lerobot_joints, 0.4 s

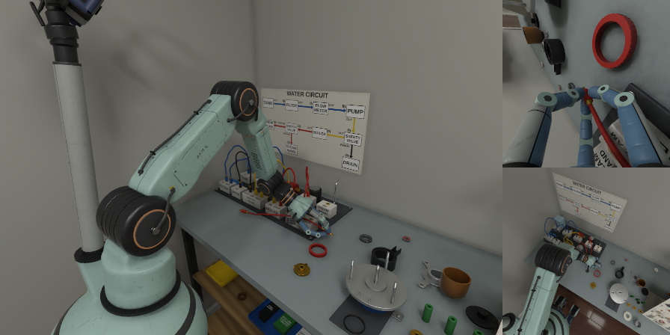R joints -10 45 105 -84 54 4, 523 -108 40, 27 -76 -59, 32 65 -69, 7, tips 0 -11 146, 11 6 146, -10 6 146. Torso joints 274. Base. Camera -153 -513 590, 61 70 -38, 74 -67 -5
{"j1.pos": -9.5, "j2.pos": 45.2, "j3.pos": 104.9, "j4.pos": -84.3, "j5.pos": 54.2, "j6.pos": 4.1, "grip.pos": 5, "thumb_x.pos": 0.0, "thumb_y.pos": -10.6, "thumb_z.pos": 145.5, "index_x.pos": 10.7, "index_y.pos": 5.6, "index_z.pos": 146.0, "middle_x.pos": -10.0, "middle_y.pos": 5.8, "middle_z.pos": 145.6, "t1.pos": 274.4, "forward.pos": 0.0, "left.pos": 0.0, "turn_left.pos": 0.0}

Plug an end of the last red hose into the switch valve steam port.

{"j1.pos": -9.0, "j2.pos": 41.4, "j3.pos": 108.8, "j4.pos": -87.0, "j5.pos": 52.3, "j6.pos": 8.7, "grip.pos": 8, "thumb_x.pos": 0.0, "thumb_y.pos": 8.2, "thumb_z.pos": 133.8, "index_x.pos": -14.4, "index_y.pos": -8.7, "index_z.pos": 127.0, "middle_x.pos": 14.3, "middle_y.pos": -8.1, "middle_z.pos": 127.3, "t1.pos": 274.4, "forward.pos": 0.0, "left.pos": 0.0, "turn_left.pos": 0.0}
